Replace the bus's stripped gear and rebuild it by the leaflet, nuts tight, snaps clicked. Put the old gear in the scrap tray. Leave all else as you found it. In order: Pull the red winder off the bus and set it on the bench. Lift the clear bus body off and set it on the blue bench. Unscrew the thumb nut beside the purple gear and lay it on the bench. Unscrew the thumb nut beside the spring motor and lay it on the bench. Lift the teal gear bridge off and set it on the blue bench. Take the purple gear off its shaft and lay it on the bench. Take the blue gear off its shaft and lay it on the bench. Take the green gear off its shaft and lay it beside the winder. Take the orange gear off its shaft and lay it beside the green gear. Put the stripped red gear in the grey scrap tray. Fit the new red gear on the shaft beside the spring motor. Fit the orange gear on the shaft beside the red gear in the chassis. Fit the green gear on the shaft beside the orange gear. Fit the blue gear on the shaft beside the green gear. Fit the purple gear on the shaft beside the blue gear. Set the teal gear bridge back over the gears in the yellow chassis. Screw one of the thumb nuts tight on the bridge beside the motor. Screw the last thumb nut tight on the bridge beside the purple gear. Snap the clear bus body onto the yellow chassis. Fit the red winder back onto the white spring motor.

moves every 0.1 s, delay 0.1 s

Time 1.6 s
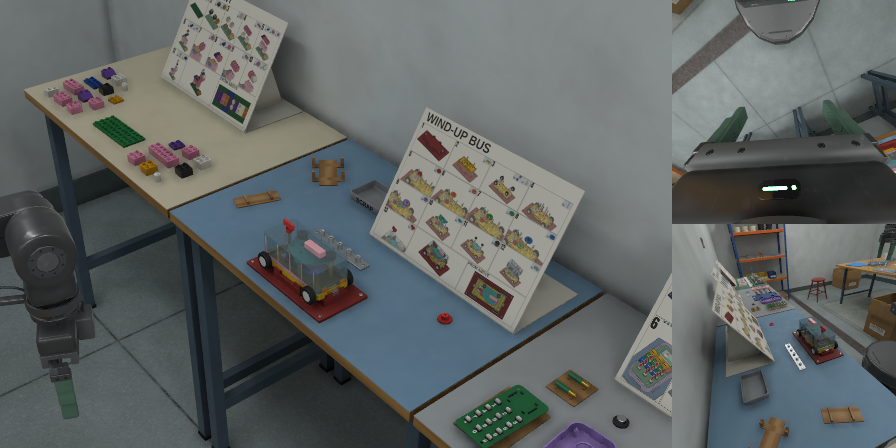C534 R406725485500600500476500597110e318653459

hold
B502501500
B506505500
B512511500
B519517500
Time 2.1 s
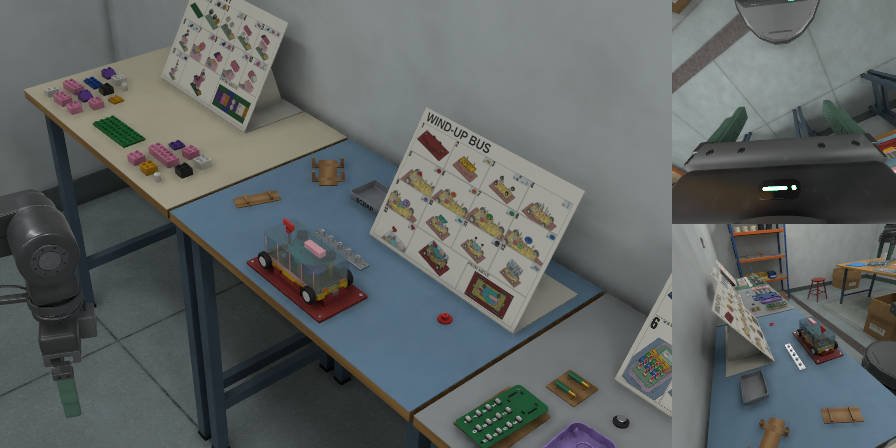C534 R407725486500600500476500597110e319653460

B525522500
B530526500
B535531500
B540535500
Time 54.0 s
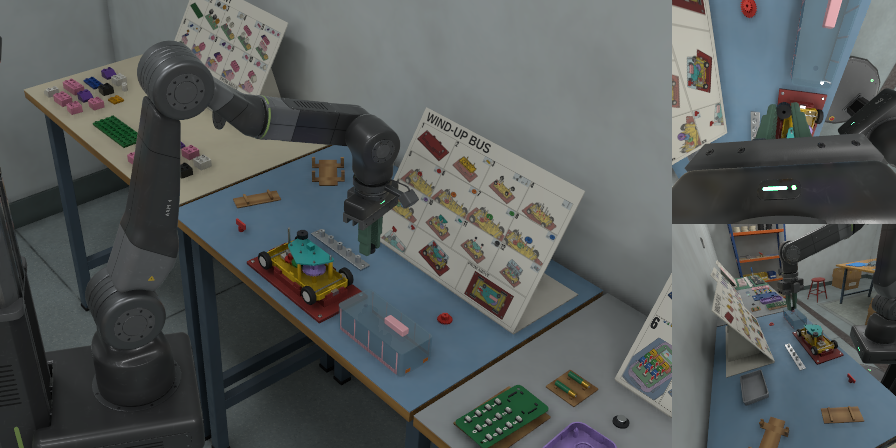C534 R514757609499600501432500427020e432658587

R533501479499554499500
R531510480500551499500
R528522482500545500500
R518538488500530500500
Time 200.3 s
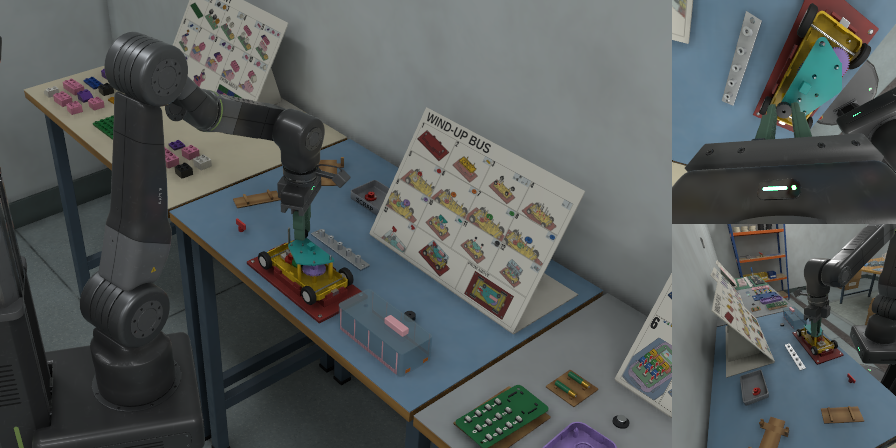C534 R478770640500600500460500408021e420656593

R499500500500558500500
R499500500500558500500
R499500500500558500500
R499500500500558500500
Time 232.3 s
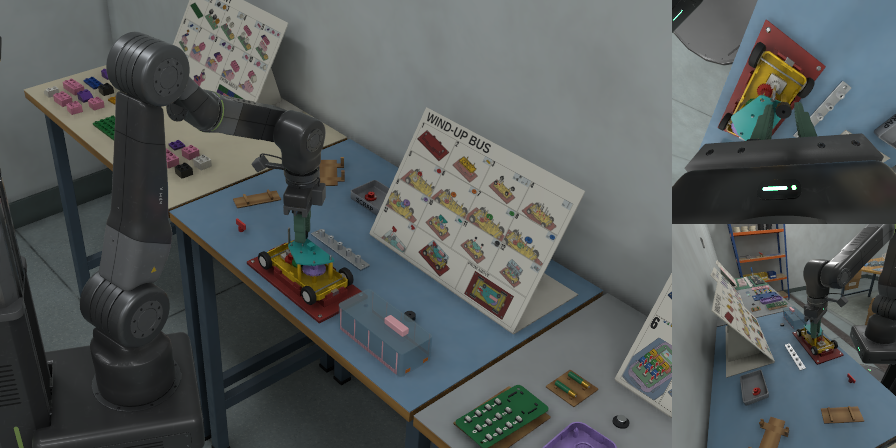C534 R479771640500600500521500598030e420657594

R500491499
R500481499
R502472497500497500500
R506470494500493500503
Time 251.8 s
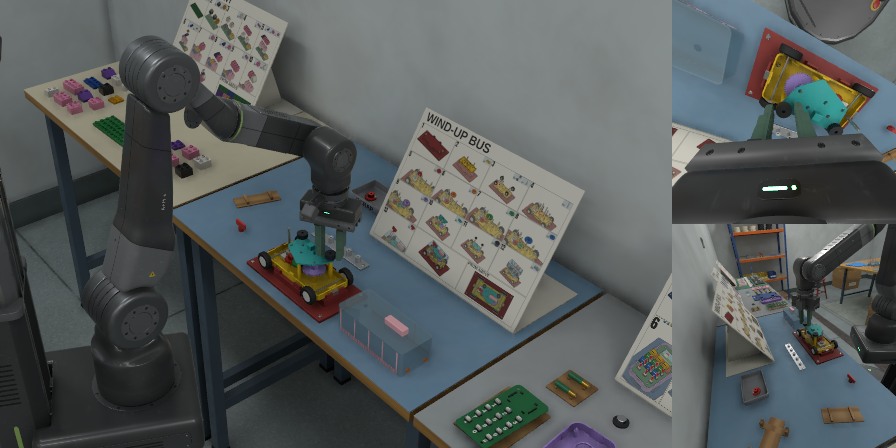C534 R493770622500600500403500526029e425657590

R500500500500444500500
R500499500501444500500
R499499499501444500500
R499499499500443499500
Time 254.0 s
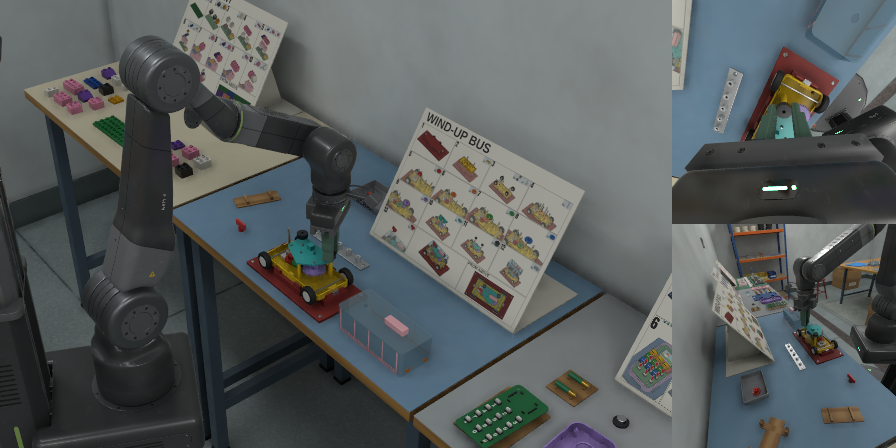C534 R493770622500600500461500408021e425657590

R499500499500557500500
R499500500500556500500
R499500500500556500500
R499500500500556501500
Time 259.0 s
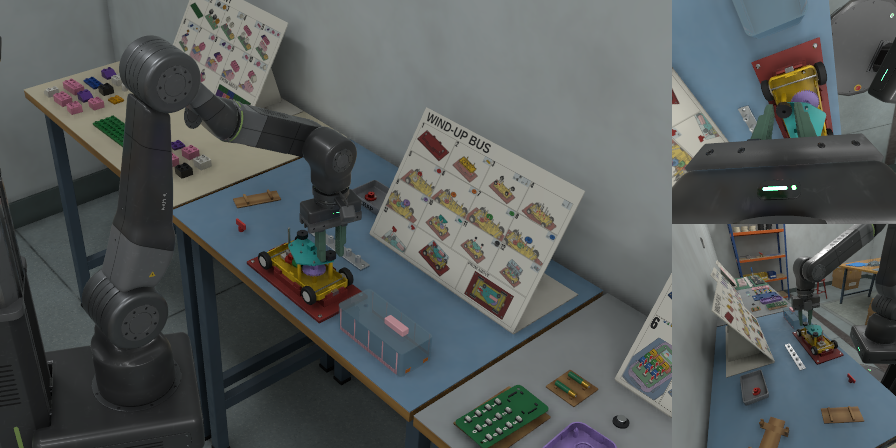C534 R493770622500600500416500446029e425657590

R499500499501444500500
R500500499501444500500
R500500499500444500500
R500499500500447500500
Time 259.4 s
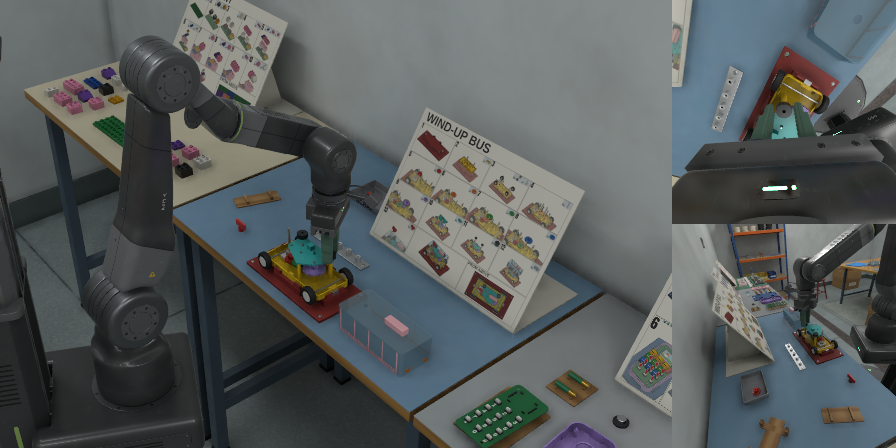C534 R493770622500600500483500401029e425657590

R500499500500454500471
R499500499501472500500
R499500499
R500499499500499500500
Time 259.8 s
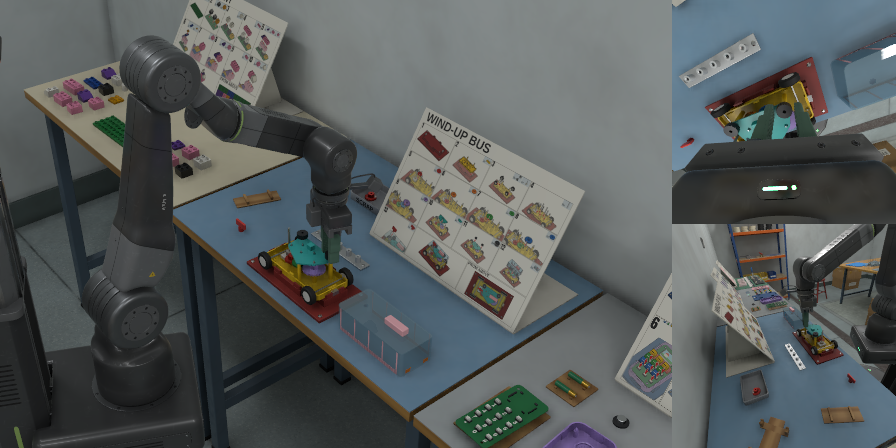C534 R493770622499600500536501407029e426657590

R500499500
hold
hold
hold
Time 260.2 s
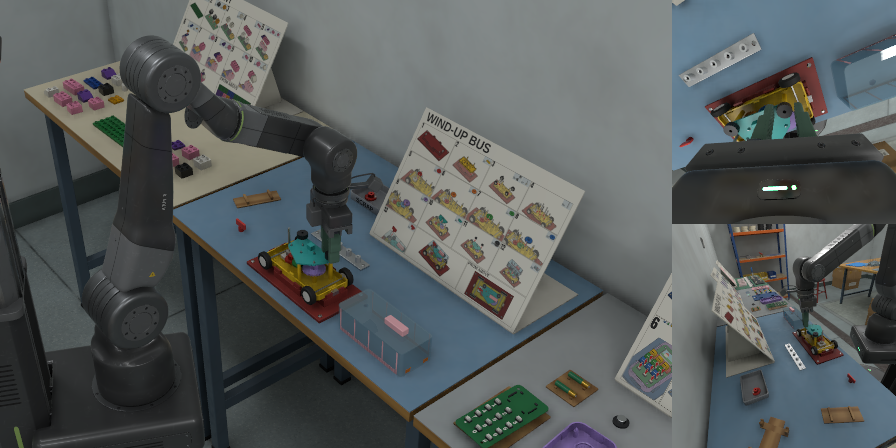C534 R493770622499600500536500407029e426657590

hold
hold
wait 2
R499500499500519500500
R500500499500539500500
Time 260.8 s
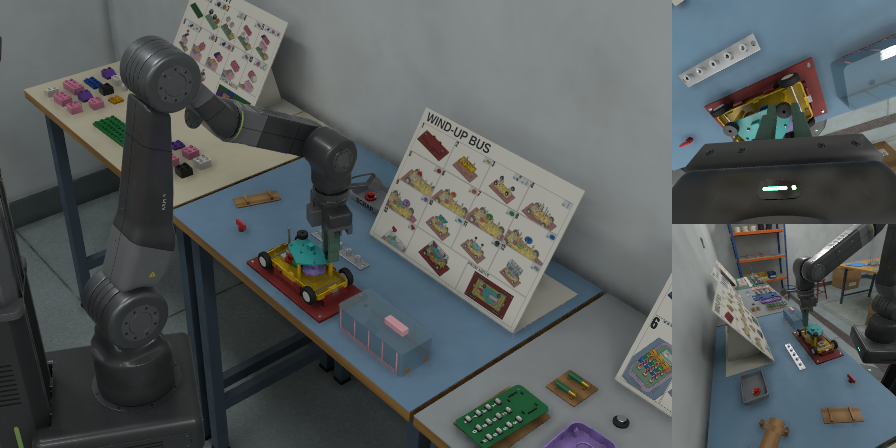C534 R493770622499600500534500406021e426657590

R500500499500551500500
R499500499500554500500
R499500499500556500500
R499500499499556500500
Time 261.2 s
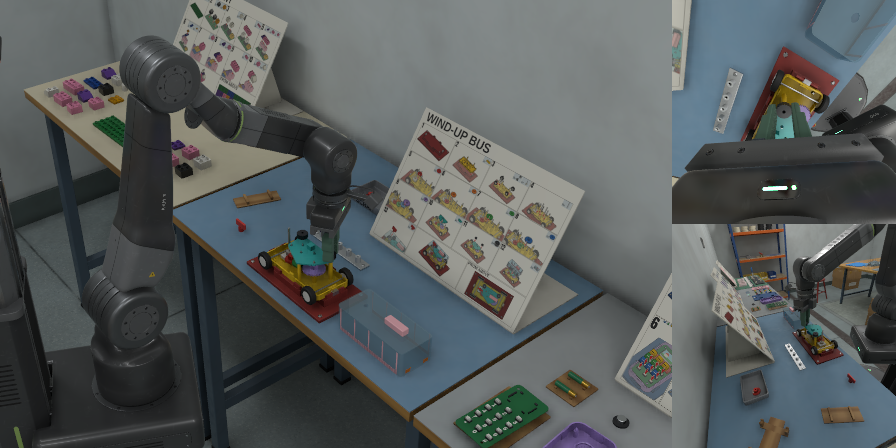C534 R493770622499600500461500408021e425657590

R499500499499556500500
R499500500499556500500
R499500500500557500500
R499500500500557500500
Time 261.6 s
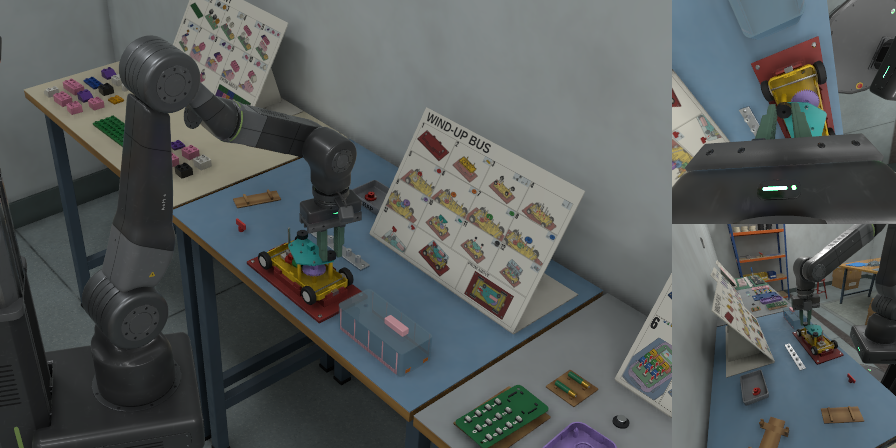C534 R493770622500600500406500467021e425657590

R499500500500556500500
R499500500500556500500
R499500500500556501500
R499500500500556501500
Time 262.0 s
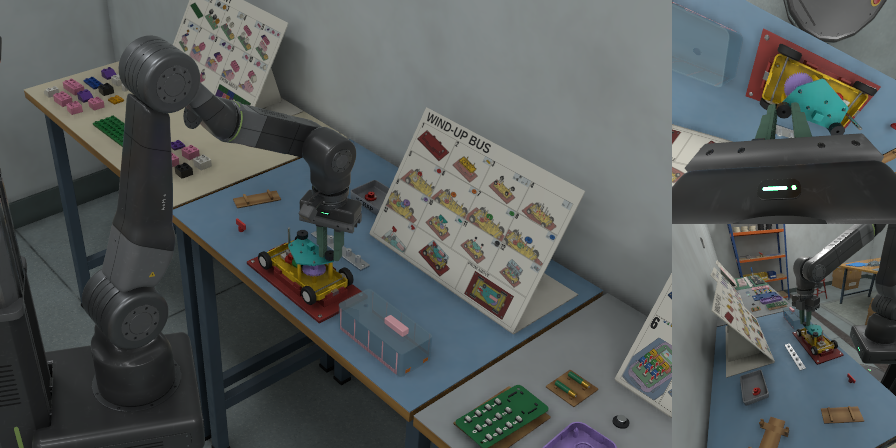C534 R493770622500600500412500548021e425657590

R499500500500557500500
R499500500500557500500
R499500500500556500500
R499500500500556500500
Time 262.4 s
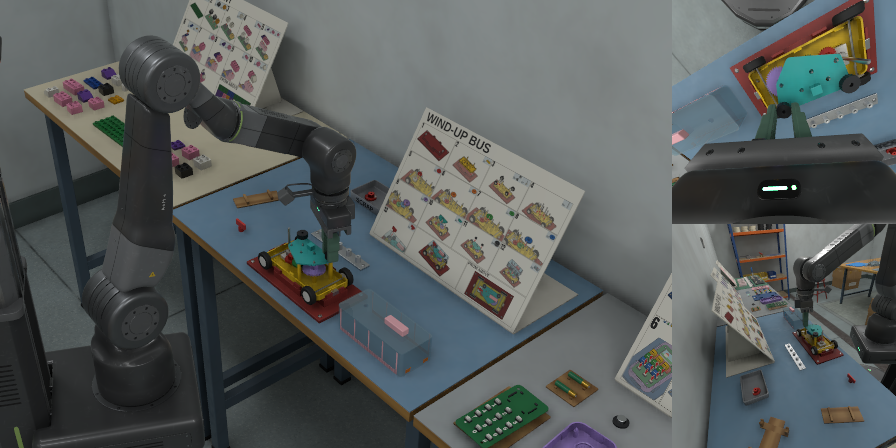C534 R493770622500600500476500597021e425657590

R499500500500556501500
R500500500500557501500
R500500500500557500500
R500500500500556500500
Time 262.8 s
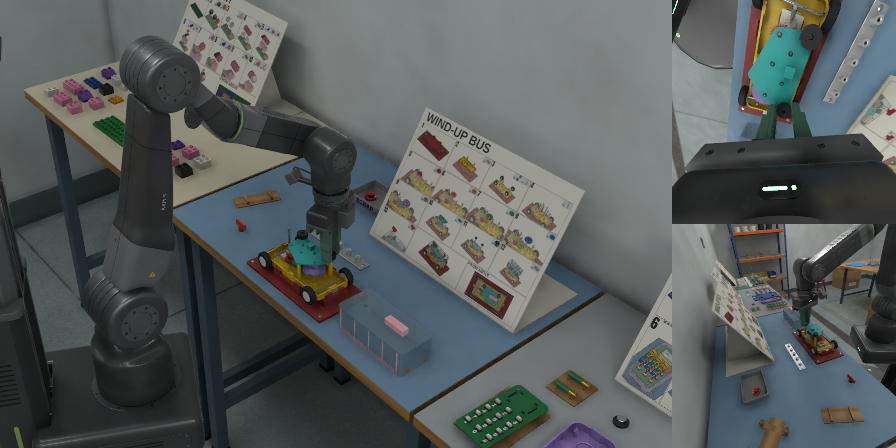C534 R493770622500600500556500583021e425657590

R500500500500556500500
R500500500500556500500
R500500500500553500500
R500500500500546500510
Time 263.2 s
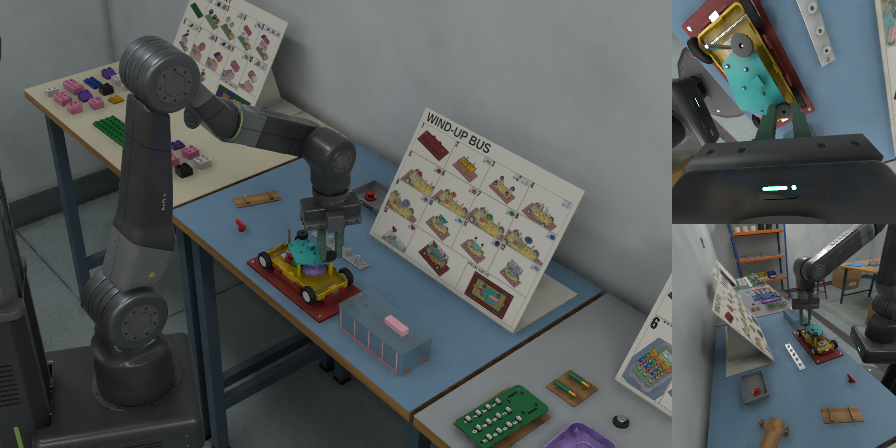C534 R493770622500600500599500516021e425657590

R500500500500528500508
hold
R500500500500502501500
hold
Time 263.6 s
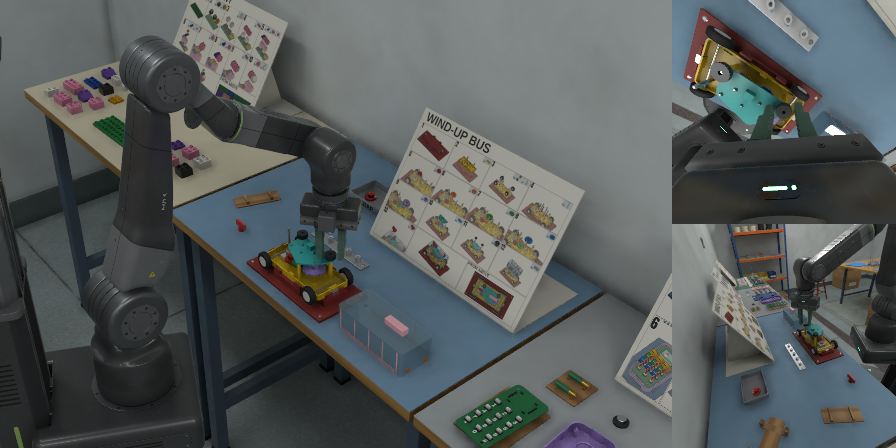C534 R493770622500600500598500482029e425657590

R499500499500500500500
hold
hold
hold
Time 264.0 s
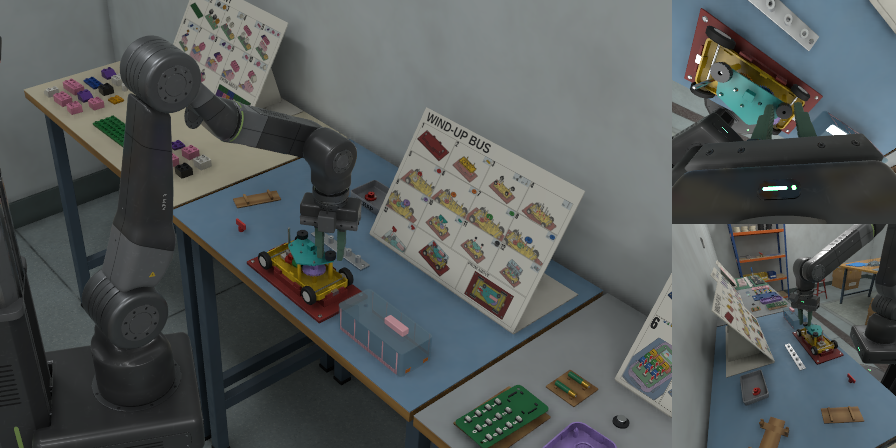C534 R493770622500600500598500481029e426657590

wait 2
R500499499500480500500
R499499499500460500500
R499499499500450500500
R499499500500446499500
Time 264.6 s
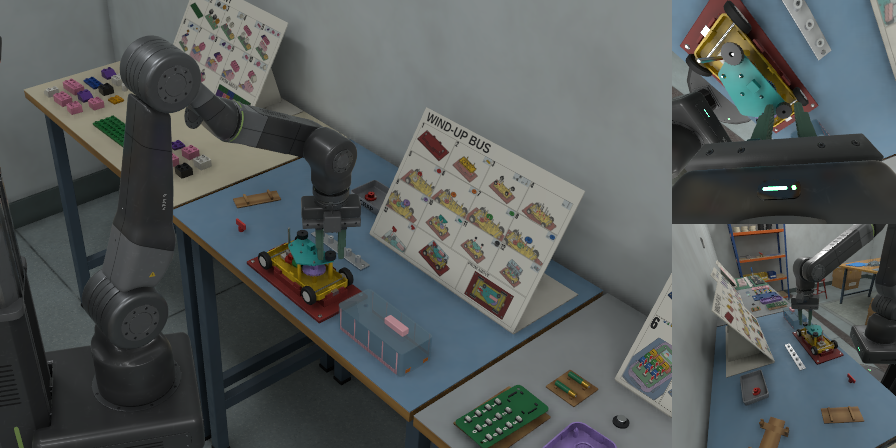C534 R493770622499600500598500519029e426657590

R500500500500444500500
R500500500500444500500
R500500499500444500500
R499499499500444500500
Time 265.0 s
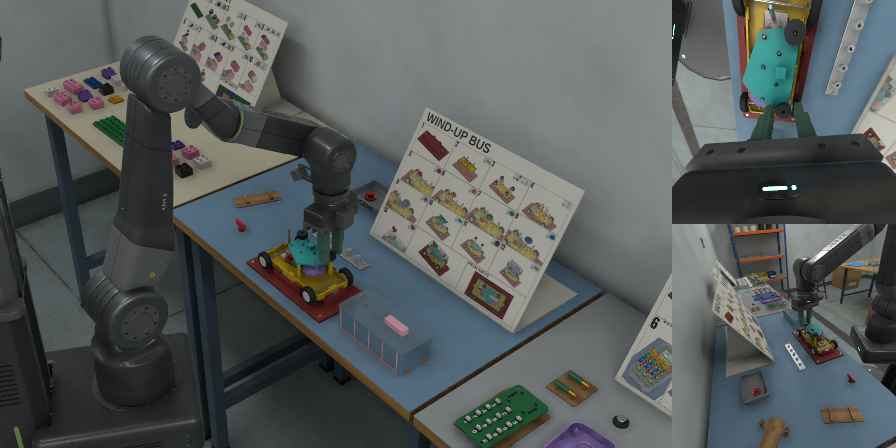C534 R493770622500600500554500584029e426657590

R499499499500444500500
R500499500500443500500
R500500500500443500500
R499500500500444500500
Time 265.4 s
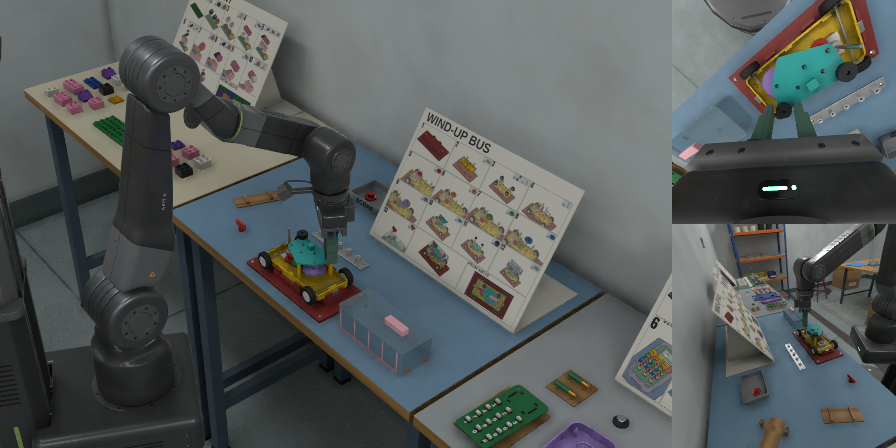C534 R493770622500600500473500596029e425657590

R499500499500444500500
R500499499500444500500
R500499499500444500500
R499500500500444500500
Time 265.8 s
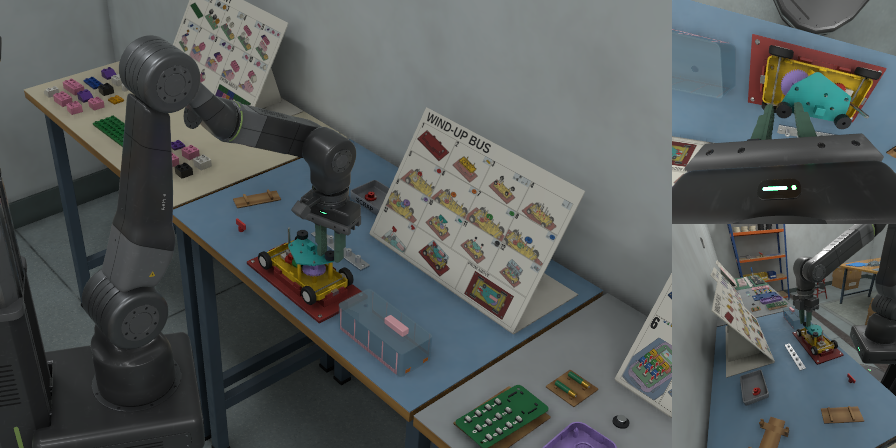C534 R493770622500600500411500546029e425657590

R499500500500443500500
R500500499500443500500
R500499499500444500500
R499499499500444500500
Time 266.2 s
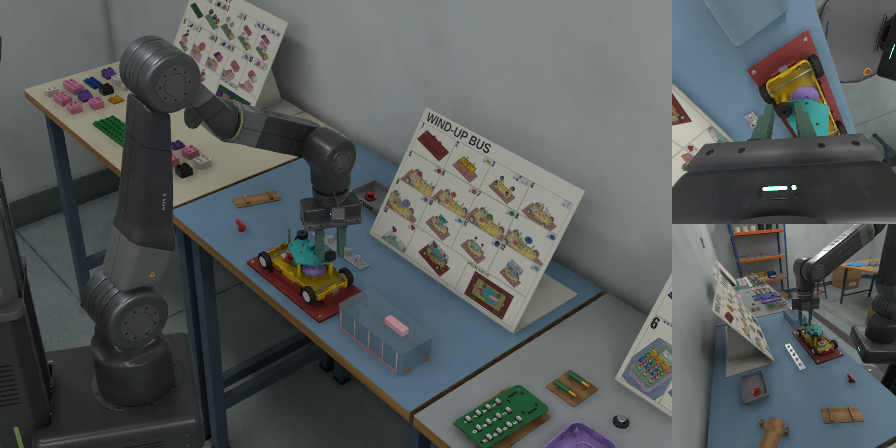C534 R493770622500600500407500464029e425657590

R499499500500444500500
R500500500500444500500
R500500500500444500500
R500500499501444500500
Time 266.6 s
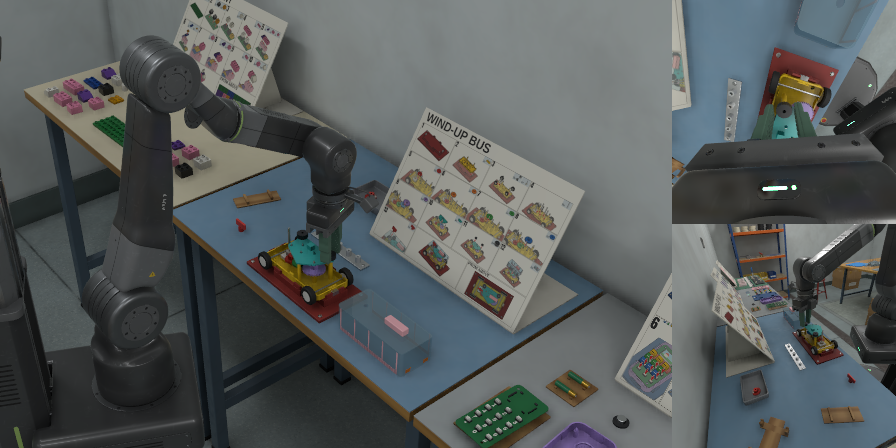C534 R493770622500600500463500407029e426657590

R499499499501447500500
R499499499500454500471
R499500500500472500500
R500500500500490500500
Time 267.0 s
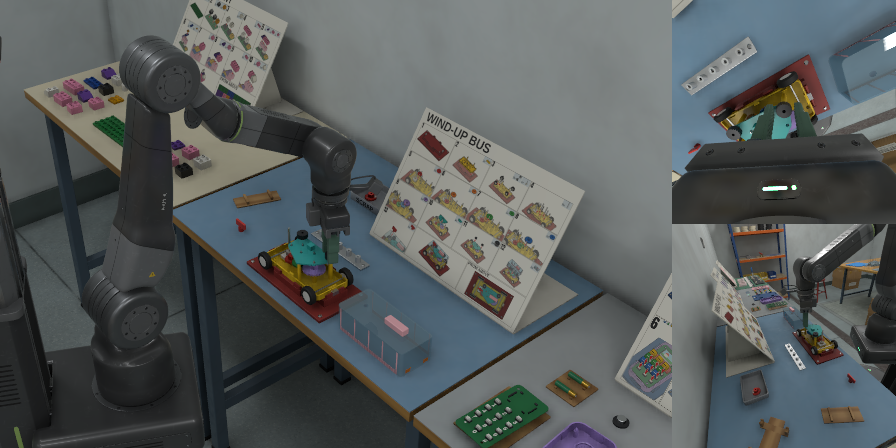C534 R493770622500600500533500406029e425657590

hold
hold
hold
R500499500500519500500
R500499499500539500500
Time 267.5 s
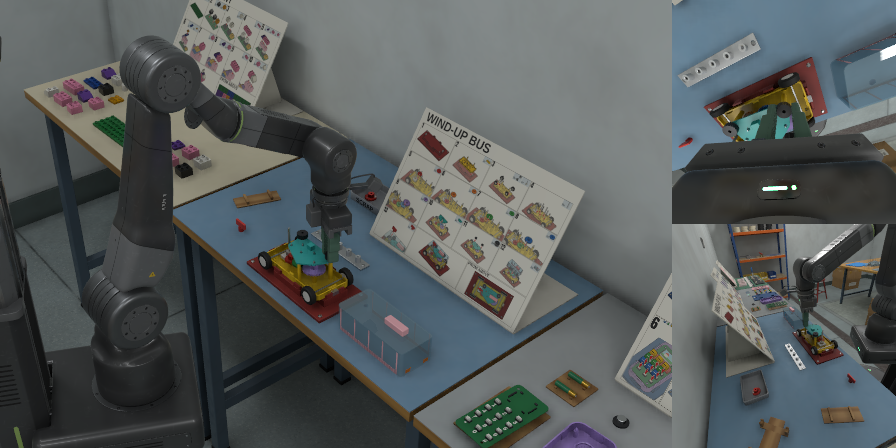C534 R493770622500600500534500406021e426657590

R500500499500551500500
R499500499500556500500
R499500500500557500500
R499500500500557500500
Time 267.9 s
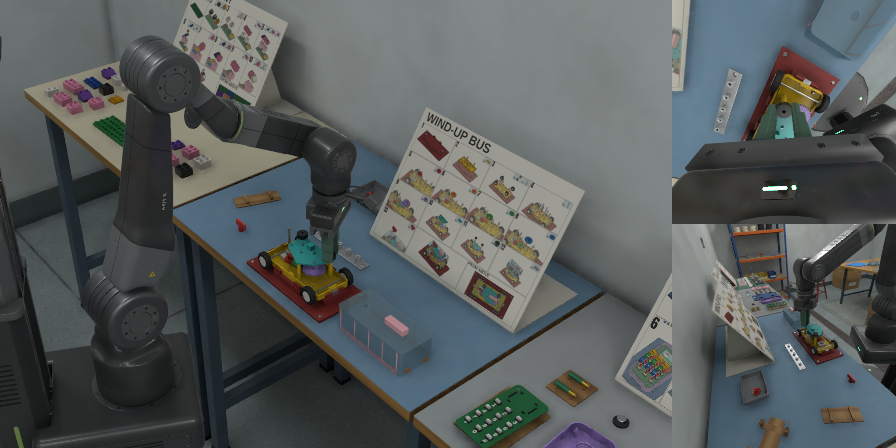C534 R493770622500600500459500409021e425657590

R499500500500558500500
R499500500499558500500
R499500500499558500500
R499500500500558500500
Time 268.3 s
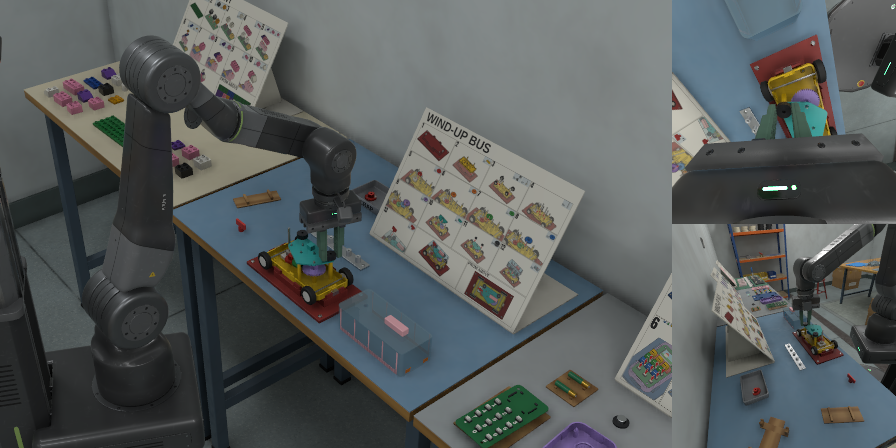C534 R493770622500600500405500470021e425657590

R499500500500558500500
R499500500500557500500
R499500500500557500500
R499500500500558500500
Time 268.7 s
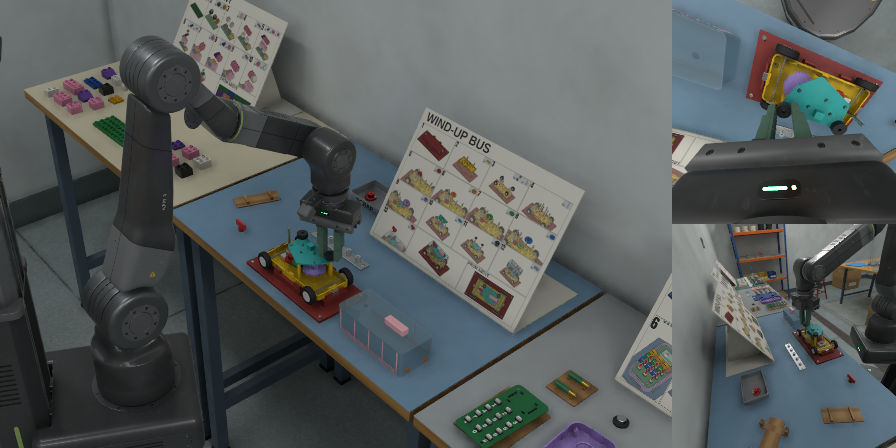C534 R493770622500600500415500552021e425657590

R499500500500558500500
R499500500500558500500
R499500500500558500500
R499500500500556500500
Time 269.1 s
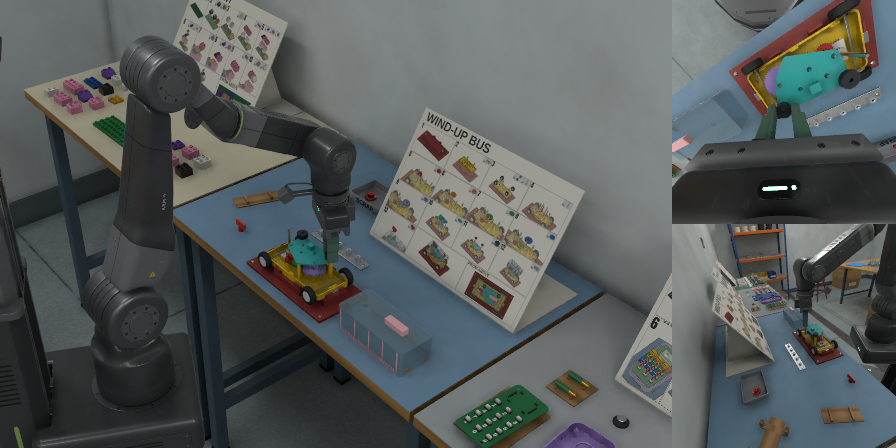C534 R493770622500600500483500599021e425657590

R499500500500548500500
R499500500500536500500
R499500500500520500500
R499500500500507500500
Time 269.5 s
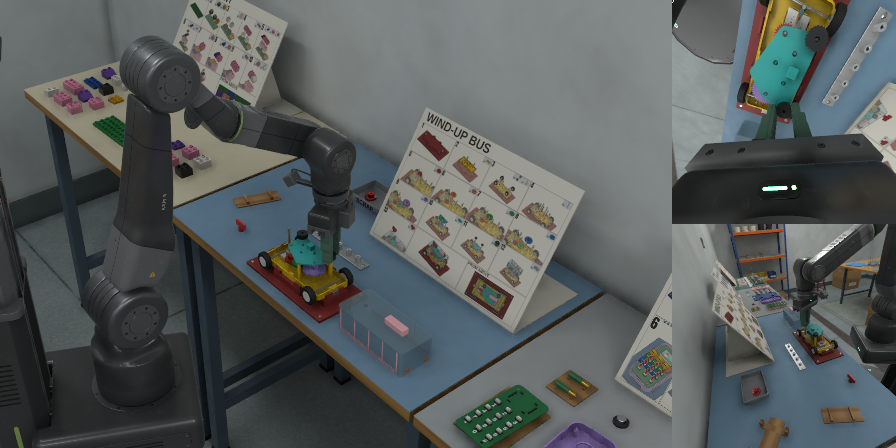C534 R493770622500600500544500590021e425657590

hold
R499500500500500500500
R499500500500501500500
R499500500500507500500
R499500500500514500500
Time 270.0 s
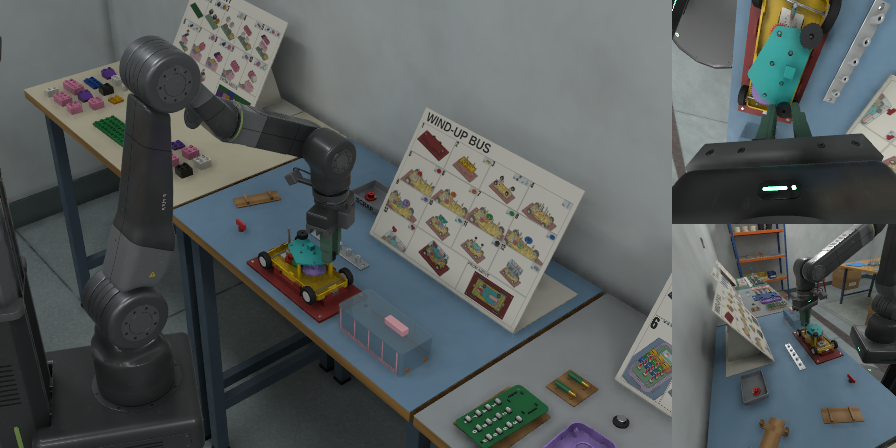C534 R493770622500600500547500588021e425657590

R499500500500517500500
R499500500500517500500
R500500500500517500500
R500500500500517500500
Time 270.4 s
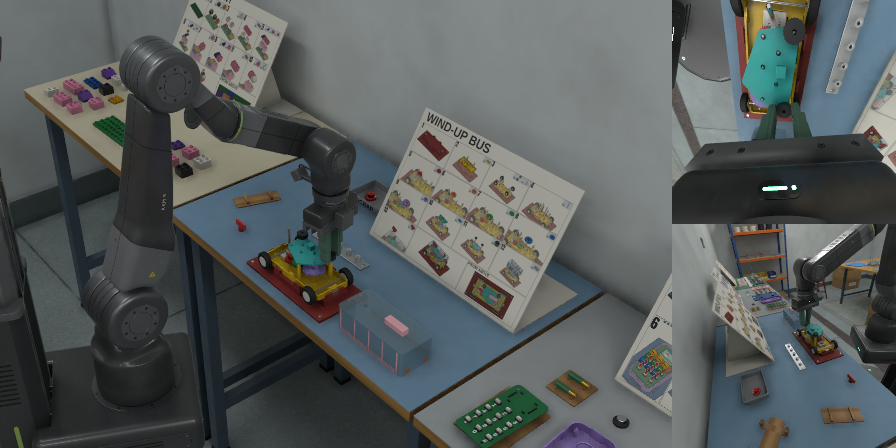C534 R493770622500600500566500575021e425657590

R500500500500513500500
R500500500500509500500
R500500500500507500500
R500500500500506500500
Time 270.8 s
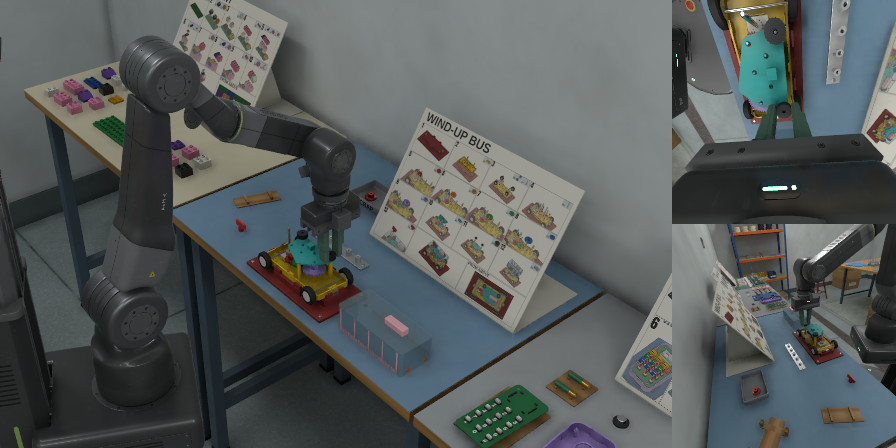C534 R493770622500600500579500561021e425657590

R500500500500506500500
R500500500500506500500
R500500500500506500500
R500500500500506500500
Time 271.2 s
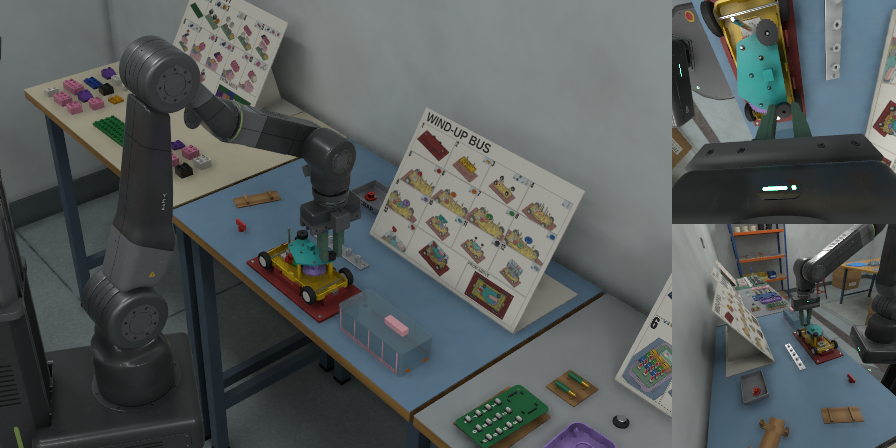C534 R493770622500600500584500554021e425657590

R500500500500506500500
R500500500500507500500
R500500500500507500500
R500500500500506500500
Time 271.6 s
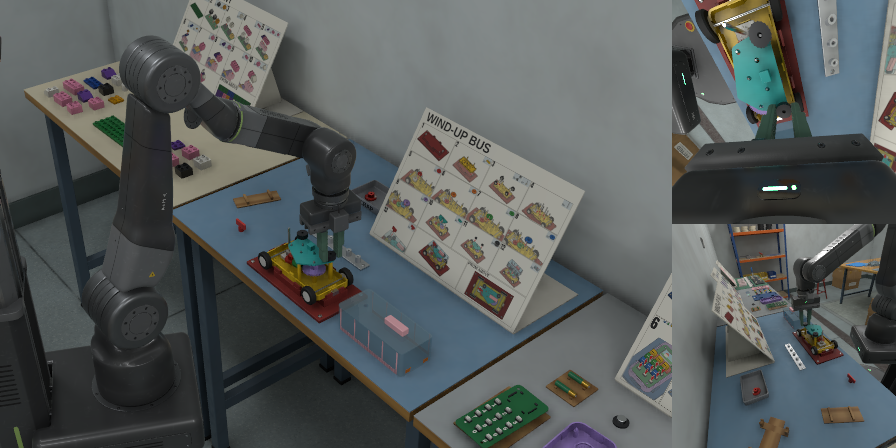C534 R493770622500600500588500547021e425657590

R500500500500506500500
R500500500500499500500
hold
hold
